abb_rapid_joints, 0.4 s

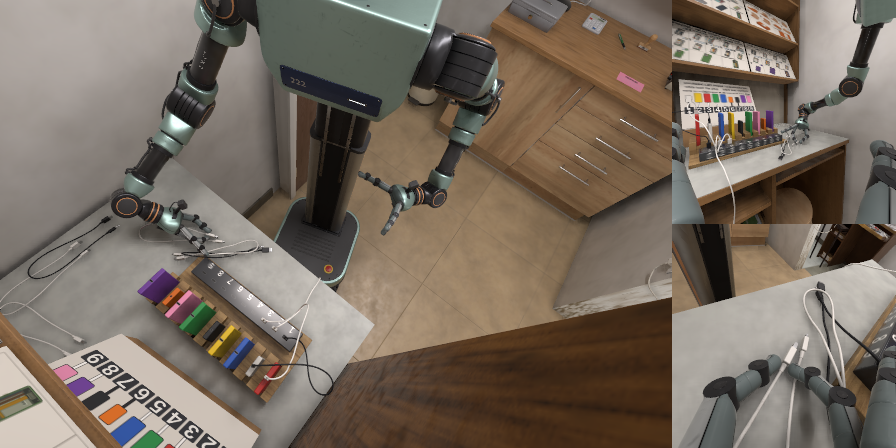R joints 9 24 58 66 -96 -60, 375 -279 879, -20 72 -67, 79 52 32, 51, tips 0 -12 145, 12 103 129, -12 11 147. L joints -54 22 95 147 -76 -60, 165 169 1046, 56 -80 20, -81 -58 -5, 126, tips 0 96 132, 12 -103 128, -12 -103 128. Torso joints 905. Base. Camera 667 133 1848, -44 -3 -90, -32 94 12
T_ROB_R: MoveAbsJ [9.3,24.0,57.6,66.2,-96.2,-60.1], vmax, fine, tool0;
T_ROB_R: g_MoveTo 51.3;
T_ROB_R: Set_thumb [0.0,-11.6,145.2];
T_ROB_R: Set_index [11.5,102.5,129.3];
T_ROB_R: Set_middle [-11.5,11.1,146.6];
T_ROB_L: MoveAbsJ [-54.0,22.0,95.5,146.8,-75.8,-60.4], vmax, fine, tool0;
T_ROB_L: g_MoveTo 126.1;
T_ROB_L: Set_thumb [0.0,96.1,132.4];
T_ROB_L: Set_index [11.5,-103.3,128.0];
T_ROB_L: Set_middle [-11.5,-103.3,128.0];
Set_torso [905.3];
Set_base [0.0,0.0,0.0];

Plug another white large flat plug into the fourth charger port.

T_ROB_R: MoveAbsJ [8.4,23.1,59.5,65.8,-96.0,-58.7], vmax, fine, tool0;
T_ROB_R: g_MoveTo 51.9;
T_ROB_R: Set_thumb [0.0,-11.6,144.2];
T_ROB_R: Set_index [11.5,104.4,127.4];
T_ROB_R: Set_middle [-11.5,11.5,146.9];
T_ROB_L: Set_thumb [0.0,96.0,132.5];
T_ROB_L: Set_index [11.5,-103.4,127.9];
T_ROB_L: Set_middle [-11.5,-103.4,127.9];
Set_base [0.0,0.1,0.0];
